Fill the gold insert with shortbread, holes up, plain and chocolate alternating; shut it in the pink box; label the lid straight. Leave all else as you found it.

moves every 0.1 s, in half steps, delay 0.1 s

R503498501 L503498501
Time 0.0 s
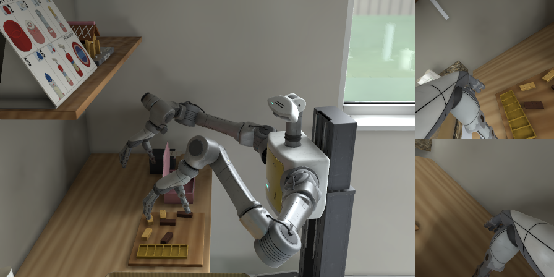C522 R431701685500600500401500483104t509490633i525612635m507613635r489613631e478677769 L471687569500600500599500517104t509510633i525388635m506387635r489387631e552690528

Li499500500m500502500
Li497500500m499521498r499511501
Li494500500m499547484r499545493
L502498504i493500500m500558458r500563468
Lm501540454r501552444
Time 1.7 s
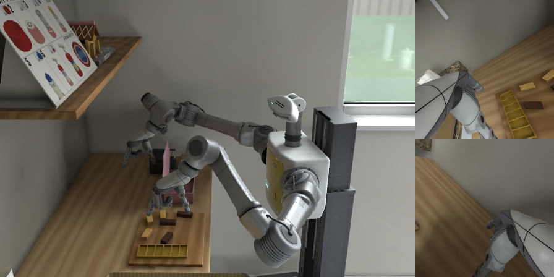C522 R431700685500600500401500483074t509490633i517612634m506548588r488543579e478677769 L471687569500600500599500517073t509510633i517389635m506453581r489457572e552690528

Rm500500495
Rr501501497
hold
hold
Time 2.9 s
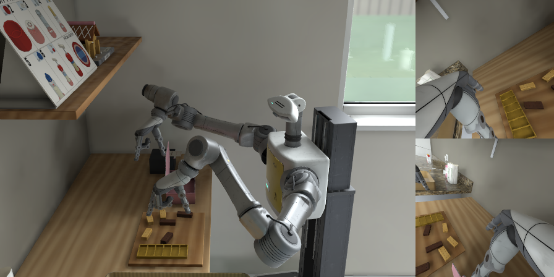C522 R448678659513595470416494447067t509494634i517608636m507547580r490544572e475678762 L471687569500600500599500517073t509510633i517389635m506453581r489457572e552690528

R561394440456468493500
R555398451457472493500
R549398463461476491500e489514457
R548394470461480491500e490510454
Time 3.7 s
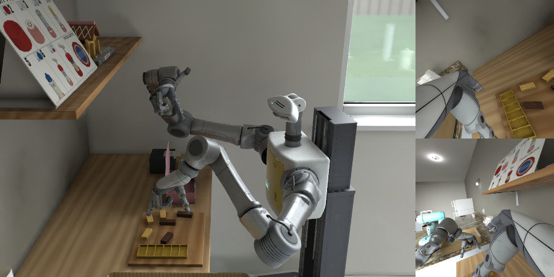C522 R472629640540559430437463432067t509494634i517608636m507547580r490544572e471679744 L471687569500600500599500517073t509510633i517389635m506453581r489457572e552690528

R532376514456488480500
R528378523457490477500
R522376534457490473500
R516374545457488467500
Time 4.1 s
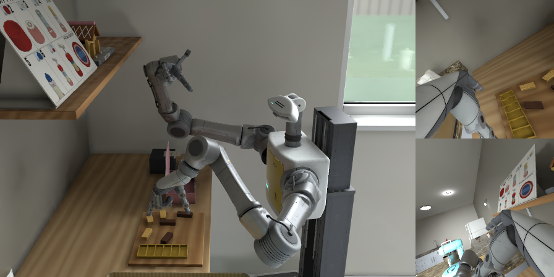C522 R478601642553528420436453440067t509494634i517608636m507547580r490544572e471677737 L471687569500600500599500517073t509510633i517389635m506453581r489457572e552690528

R511378559458488460500
R506382572460486454500
R502396582463482451500
R498410589466478447500e499504503
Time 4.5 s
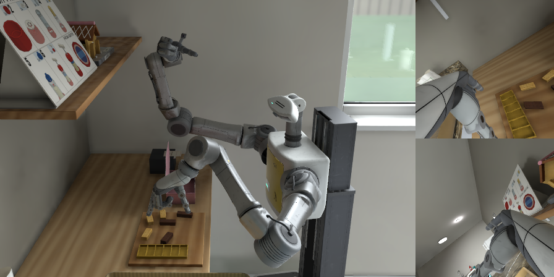C522 R480573655564488424427457446067t509494634i517608636m507547580r490544572e472673734 L471687569500600500599500517073t509510633i517389635m506453581r489457572e552690528

R492420600469472439500e499508518
R491430609472466432500e500508529
R493446608476456427500e500510539
R496462598482448425500e501512548
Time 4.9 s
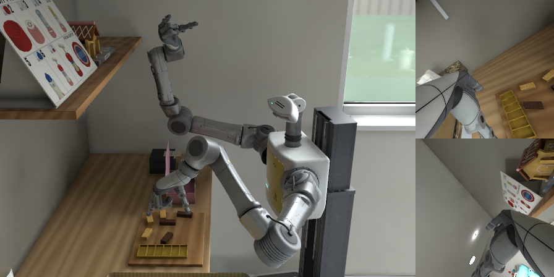C522 R479555678562443446425480437067t509494634i517608636m507547580r490544572e472673738 L471688569500600500599500517073t509510633i517389635m506453581r489457572e552690529

R493480573487442422500e503514551
R490494546491438421500
R485510511497434418500
R479522478500432417500
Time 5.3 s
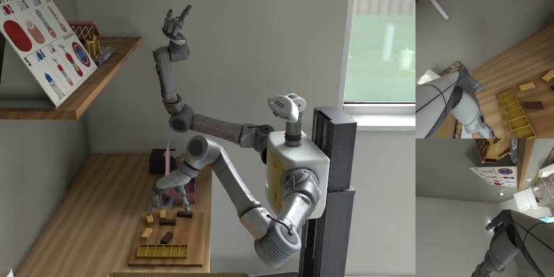C522 R475551692534410474457509410067t509494634i517608636m507547580r490544572e473675750 L471687569500600500599500517073t509510633i517389635m506453581r489457572e552690528

R474532442504434415500
R473540414506438419500
R474548398507444422500
R477552390508452429500
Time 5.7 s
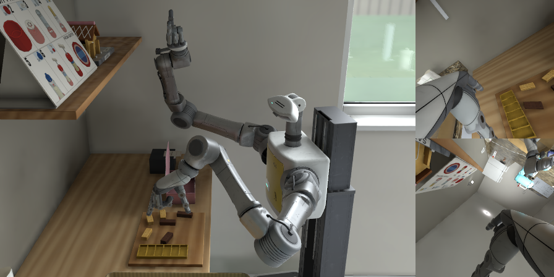C522 R467558678485404477515521403067t509494634i517608636m507547580r490544572e475673757 L471687569500600500599500517073t509510633i517389635m506453581r489457572e552690528

R482556385509458432500
R487562381508460433500
R491564386507466436500
R495564391506472440500
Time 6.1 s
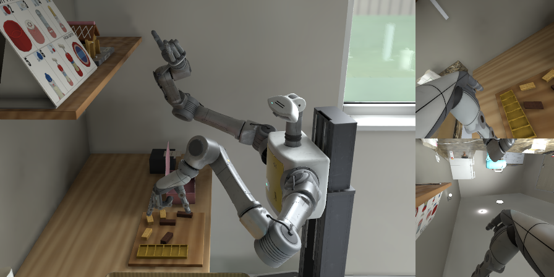C522 R460572651449423462552507415067t509494634i517608636m507547580r490544572e477665757 L471687569500600500599500517073t509510633i517389635m506453581r489457572e552690528

R499564400505476443500
R502566401505478443500
R505574397503480437500
R507580396500482432500
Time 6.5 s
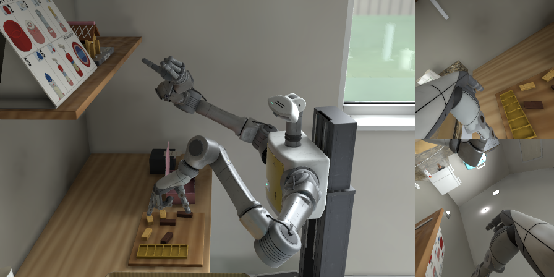C522 R458588628428452449564482426067t509494634i517608636m507547580r490544572e480654751 L471687569500600500599500517073t509510633i517389635m506453581r489457572e552690528

R506586405498486426500
R501586419493492420500
R495586443490502413500e512472453
R491580469488510413500e513474466
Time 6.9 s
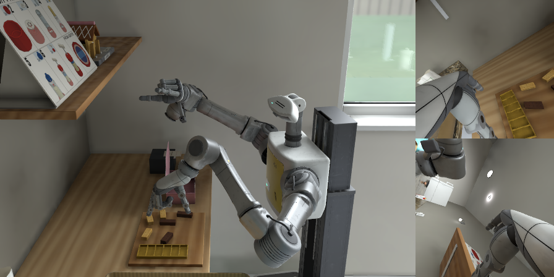C522 R457609608417496444549445433067t509494634i517608636m507547580r490544572e481647739 L471687569500600500599500517073t509510633i517389635m506453581r489457572e552690529

R495548489491508445500e508486479
R502514499497504479500e502496490
Re500498496
hold
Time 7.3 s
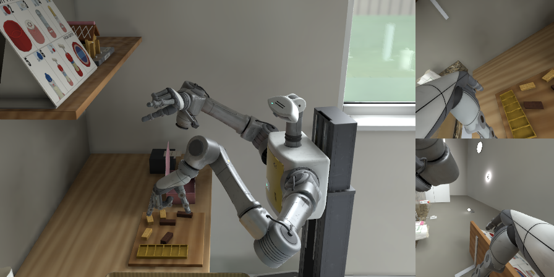C522 R455619605418521447524429434067t509494634i517608636m507547580r490544572e483644735 L471687569500600500599500517073t509510633i517389635m506453581r489457572e551690529

R502504505500502496500
R496538521500510461500
R493576543502520425500e522466525
R504594564512522418500e534452542
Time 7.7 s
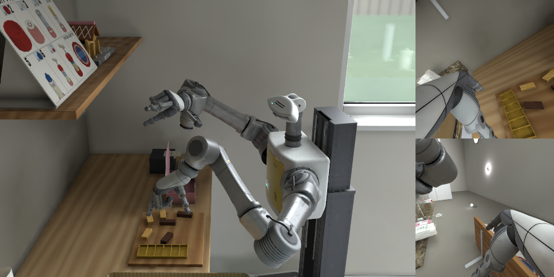C522 R454626608421538451506426433067t509494634i517608636m507547580r490544572e484642736 L471688569500600500599500517073t509510633i517389635m506453581r489457572e552690529

R520598574525516428500e539452553
R535590579530508441500e541456554
R540576576533504455500
R537554558527500468500
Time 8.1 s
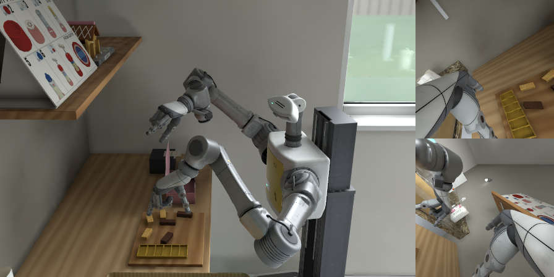C522 R460648624446578468466445424067t509494634i517608636m507547580r490544572e492633747 L471687569500600500599500517073t509510633i517389635m506453581r489457572e552690529

R528534538520498480500
R515514519511498491500
R506502508
R502498504
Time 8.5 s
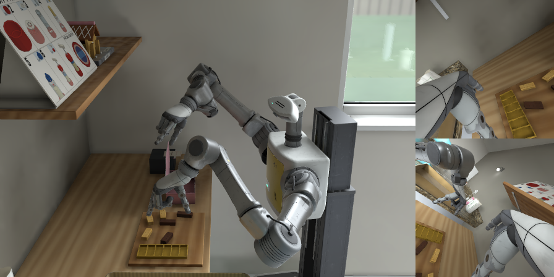C522 R465655631457587478461460417067t509494634i517608636m507547580r490544572e496629753 L471687569500600500599500517073t509510633i517389635m506453581r489457572e552690529

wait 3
R502498504
R502496505
hold
hold
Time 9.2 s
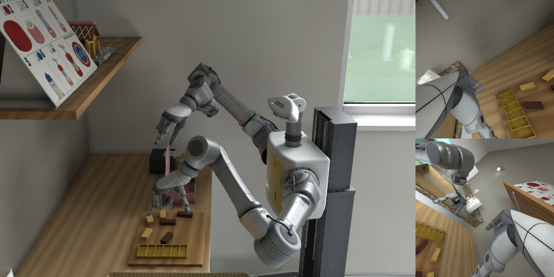C522 R465655631457587478461460417067t509494634i517608636m507547580r490544572e496629753 L471687569500600500599500517073t509510633i517389635m506453581r489457572e552690529

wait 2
R501496502
R501494502e498496496 Le500500500
R503490503e497492499
R503486503e497490499
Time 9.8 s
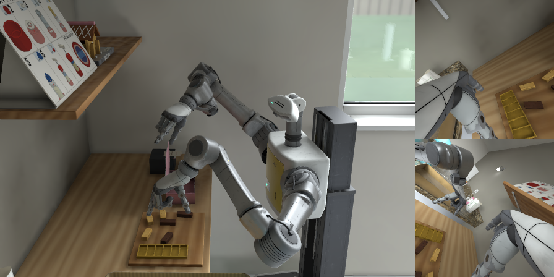C522 R465654631457587478461460417067t509494634i517608636m507547580r490544572e497628753 L471687569500600500599500517073t509510633i517389635m506453581r489457572e552690528

R502484504e497488499 Le502496499
R502484504e497486497 Le504496498
R503480503e497484497 L501500502e504494498
R503478501e497482497 Le505492498
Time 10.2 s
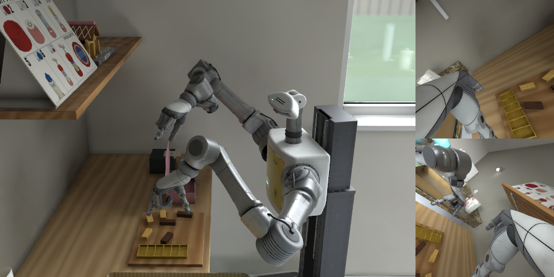C522 R465651632457587478461460417067t509494634i517608636m507547580r490544572e497625753 L471687569500600500599500517073t509510633i517389635m506453581r489457572e553688528

R501476502e498478496 Le505490498
R502472504e497476499 Le507490497
R502470504e497474499 Le507490497
R502468504e497472497 Le507488497
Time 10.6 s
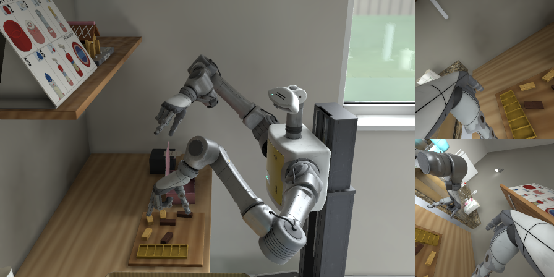C522 R465645631457587478461460417067t509494634i517608636m507547580r490544572e497620753 L471688569500600500599500517073t509510633i517389635m506453581r489457572e555686527

R503466503e497470497 Le507486497
R503464503e497468497 Le510486498
R502462504e497466497 Le510486498
R501460502e497464497 Le510484498
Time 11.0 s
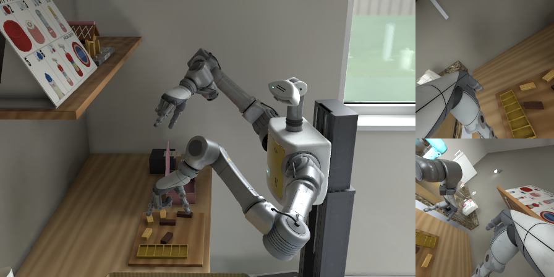C522 R465638631457587478461460417067t509494634i517608636m507547580r490544572e497613753 L471688569500600500599500517073t509510633i517389635m506453581r489457572e557682526

R501460502e498462496 Le510484498
R503458503e499462498 Le510484498
R503456503e499462498 Le508484499
R502454504e499462498 Le508484499
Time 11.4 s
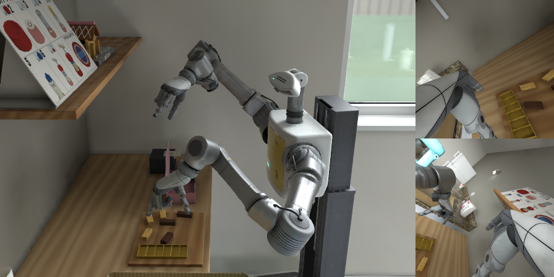C522 R465629631457587478461460417067t509494634i517608636m507547580r490544572e497604753 L471688569500600500599500517073t509510633i517389635m506453581r489457572e560678526

R502454504e498462496 Le509484500
R502454504e498460496 Le509484500
R503452503e498458496 Le509484500
R503454503e498460496 Le509484500
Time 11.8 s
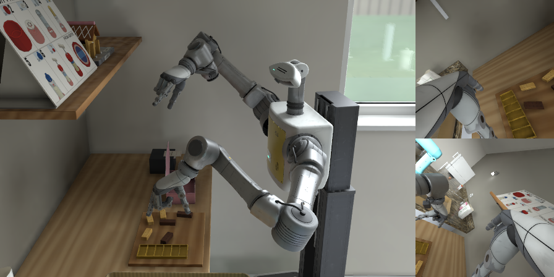C522 R465620631457587478461460417067t509494634i517608636m507547580r490544572e497595753 L471688569500600500599500517073t509510633i517389635m506453581r489457572e562674525

R503458503e497462497 Le507484501
R502458504e497462497 Le507484501
R502456504e497460497 Le507482501
R502456504e497460497 Le508484503
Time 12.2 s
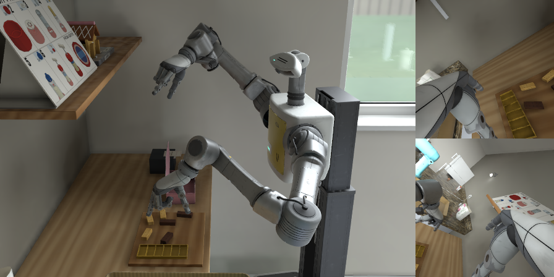C522 R465610631457587478461460417067t509494634i517608636m507547580r490544572e497586753 L471688569500600500599500517073t509510633i517389635m506453581r489457572e564670526

R502458504e497460497 Le508484503
R503458503e498460496 Le508484503
R503458503e498462496 Le506484504
R502458504e497462497 Le506484504
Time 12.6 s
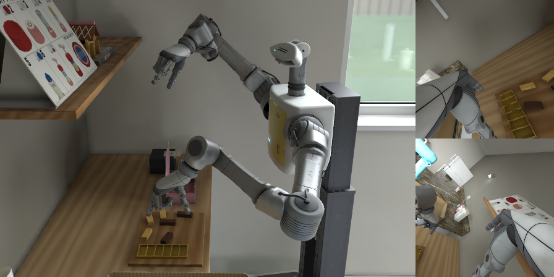C522 R465601631457587478461460417067t509494634i517608636m507547580r490544572e497577753 L471688569500600500599500517073t509510633i517389635m506453581r489457572e566666526

R502458504e497462497 Le506484504
R502458504e497462497 Le507484506
R503458503e497460497 Le507484506
R503456503e497458497 Le507484506
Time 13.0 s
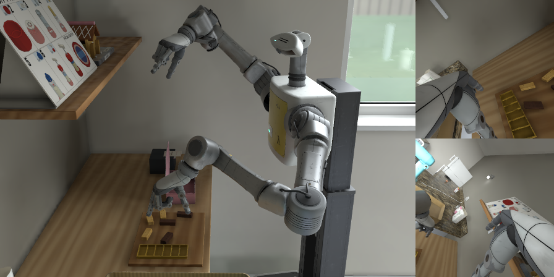C522 R465592631457587478461460417067t509494634i517608636m507547580r490544572e497568753 L471688569500600500599500517073t509510633i517389635m506453581r489457572e568662527

R502458504e497460497 Le507484506
R502460504e497462497 Le505484506
R502462504e497464497 Le505484506
R502462504e497464497 Le505484506
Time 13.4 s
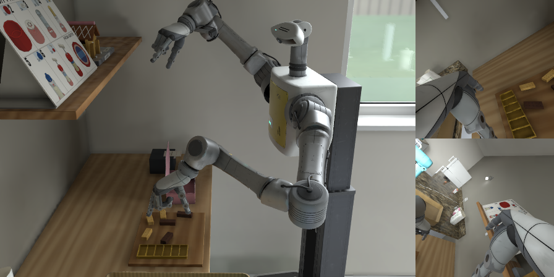C522 R465584631457587478461460417067t509494634i517608636m507547580r490544572e497559753 L471688569500600500599500517073t509510633i517389635m506453581r489457572e570658528

R503464503e495466498 L503498503e506486508
R503468503e495470498 Le503488507
R503470503e497472497 Le503488507
R502472504e497476497 Le502490505
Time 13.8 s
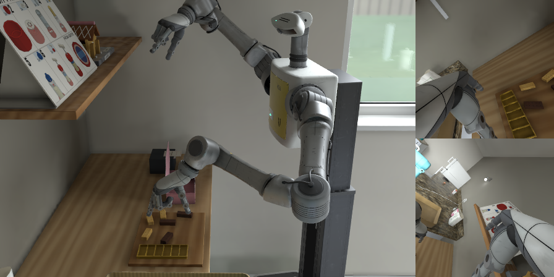C522 R465577631457587478461460417067t509494634i517608636m507547580r490544572e497551753 L471688569500600500599500517073t509510633i517389635m506453581r489457572e572654529

R502474504e497478497 Le501490506
R502476504e498480496 L502496504e500492504
R502478504e498482496 Le500492504
R503480503e497486497 Le500494504
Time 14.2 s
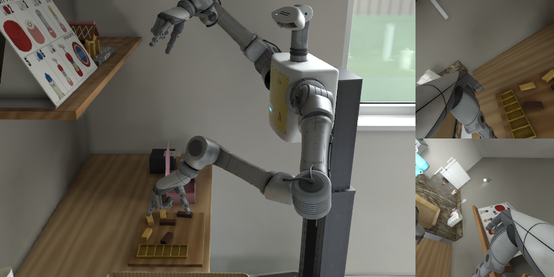C522 R465571631457587478461460417067t509494634i517608636m507547580r490544572e497545753 L471688569500600500599500517073t509510633i517389635m506453581r489457572e573652530

R503482503e497488497
R503486503e499490498
R502490504e499494498
R502492505e497496499
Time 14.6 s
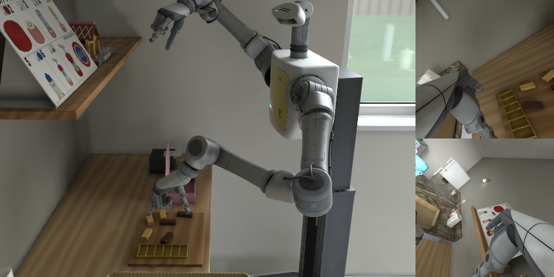C522 R465568631457587478461460417067t509494634i517608636m507547580r490544572e497542753 L471688569500600500599500517073t509510633i517389635m506453581r489457572e574650531

hold
hold
hold
L498518521500512500500t501495501i500504501
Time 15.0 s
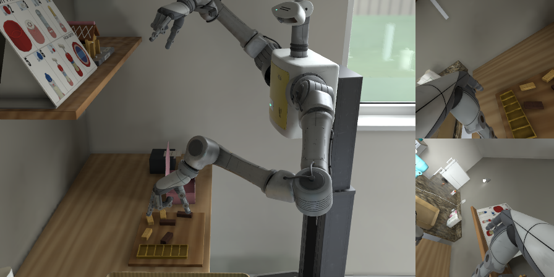C522 R465568632457587478461460417067t509494634i517608636m507547580r490544572e497541753 L471688569500600500599500517073t509510633i517389635m506453581r489457572e574650531

L493542543500524500500t501491501i499507501
L490562561500536500500t502489500i500509500
L487576574500544500500t502490500i500505499
L484582577501546502500t502491500i500504498
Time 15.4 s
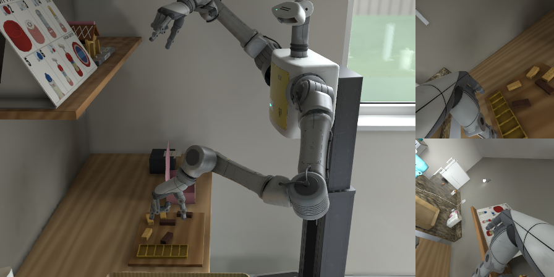C522 R465568631457587478461460417067t509494634i517608636m507547580r490544572e497541753 L469698579501600500600499496056t510499634i516400637m506453581r489457572e572655533

L483580575501544502500t502490500i500505499
L488566562501536502500t502489500i500507500
L494546546501528502500t502489500i500509500
L498522525501516502500t502490500i500510500
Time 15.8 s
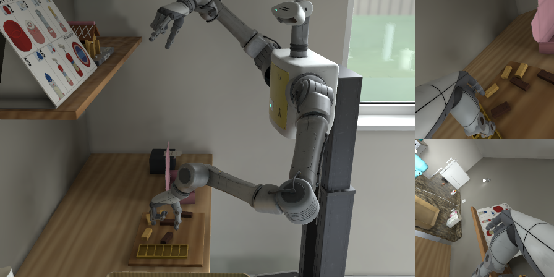C522 R465568632457587478461460417067t509494634i517608636m507547580r490544572e497541753 L466715593501600500594500467040t512487634i517407636m506453581r489457572e566662539

L500506509t502491500i500511500
Lt501492500i499511500
Lt501494500i500511500
Lt499499499i500505499m500500499r500500499
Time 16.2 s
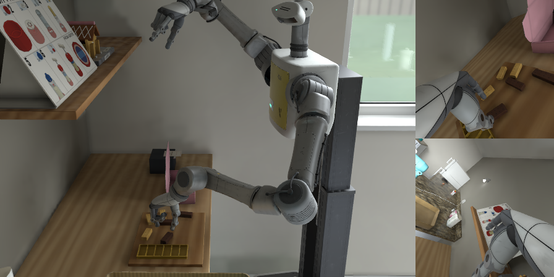C522 R465568631457587478461460417067t509494634i517608636m507547580r490544572e497541753 L465717595500600500593500463023t514476634i516421636m506453580r489457572e565663540

Lt501483496i502520495m500500497r500500497
Lt500501500i500502500m500499500r501500500
Lt499503501i499497501m500500501r500500501
Lt500490498i501509498m500500499r500500499
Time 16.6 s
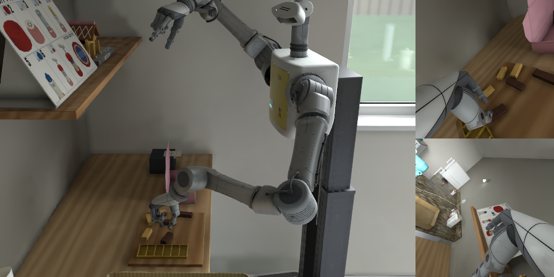C522 R465568631457587478461460417067t509494634i517608636m507547580r490544572e497541753 L465717595500600500593500463011t515469633i517431634m507453579r489457571e565663540

Lt500501501i500498501m500500501r500500501
Li499496501
Lr500500501
L502496504
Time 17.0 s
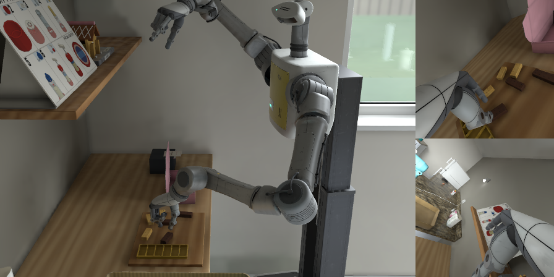C522 R465568631457587478461460417067t509494634i517608636m507547580r490544572e497541753 L465717595500600500593500463014t515471634i517428635m507453580r489457572e565663540

L504494505
Li500499500
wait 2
L501498502
L503506501
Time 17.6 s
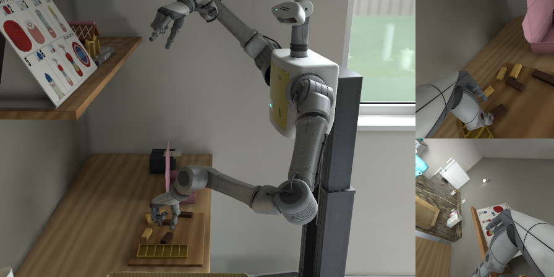C522 R465568631457587478461460417067t509494634i517608636m507547580r490544572e497541753 L466716595500600500593500463017t515473634i516427635m507453581r489457571e565663540

L506520504498498501500
L507528506
L506530504
L505530502
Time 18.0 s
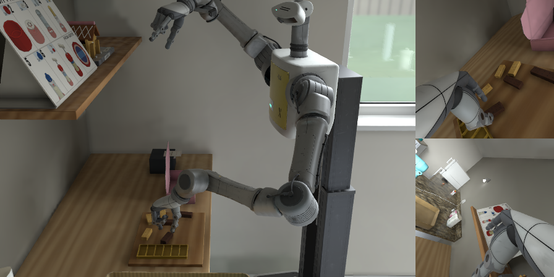C522 R465568631457587478461460417067t509494634i517608636m507547580r490544572e497541753 L466720595500600500593500464017t515473634i516427635m507453581r489457571e566666542

L503528503
L502520504
hold
hold
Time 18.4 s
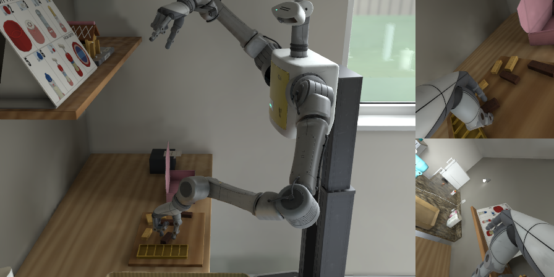C522 R465568631457587478461460417067t509494634i517608636m507547580r490544572e497541753 L467727595500600500593500464017t515473634i516427635m507453581r489457571e567669544

Lt501498500i500502500
Lt501494500i500505500
hold
Lt501495500i500505500
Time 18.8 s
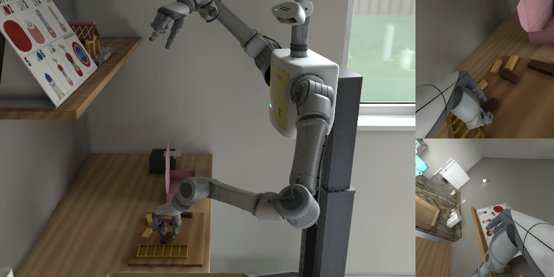C522 R465568631457587478461460417067t509494634i517608636m507547580r490544572e497541753 L467727595500600500593500464011t515469634i517429636m507453580r489457571e567669544

Lt500499500i500501500
Lt500496499i500505499m500500499r500500499
Lt500491497i501509497m500500496r500500497
Lt501489497i502511497r500500497
Lt501490497m500500497r500500497
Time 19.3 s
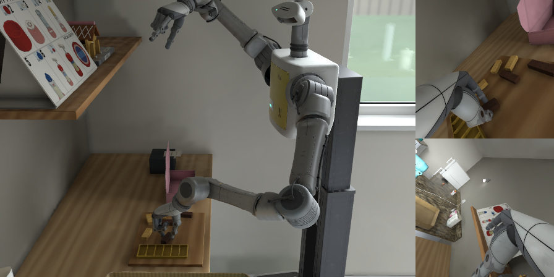C522 R465568631457587478461460417067t509494634i517608636m507547580r490544572e497541753 L467727595500600500593500464008t516466634i516432635m507453579r489457570e567669544

Lt501489497i502511497m500500497r500500497
Lt501489497m500500497r500500497
Lt501489497m500500497r500500497
Lt501489497i501510497m500500497r500499497
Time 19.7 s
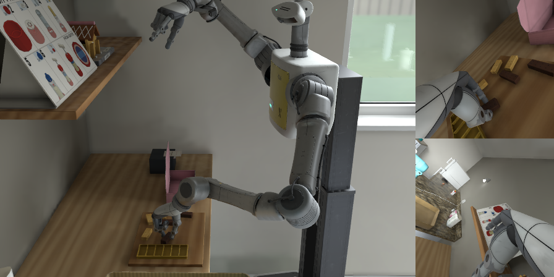C522 R465568631457587478461460417067t509494634i517608636m507547580r490544572e497541753 L467727595500600500593500464007t516466634i517433635m507453575r489457566e567669544

L501494502
L501476502t501489497m500500497r500499497
L504458498500498500500
L519456483499488507500t501489497m500500497r500499498
